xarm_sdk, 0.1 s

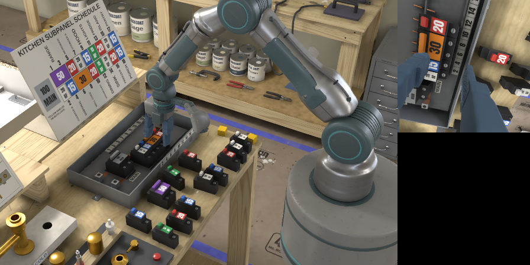R 608 -19 970, 1 0 -100, -100 2 -1, 57. Base. Camera -150 1102 2065, 39 -68 -62, -87 -49 0
arm.set_servo_cartesian([607.8, -19.1, 970.4, -179.5, -0.1, -91.0])
arm.set_gripper_position(538)
base.move(0.0, 0.0, 0.0)

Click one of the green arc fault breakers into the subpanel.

arm.set_servo_cartesian([570.3, 33.6, 969.8, -179.9, 0.2, -91.0])
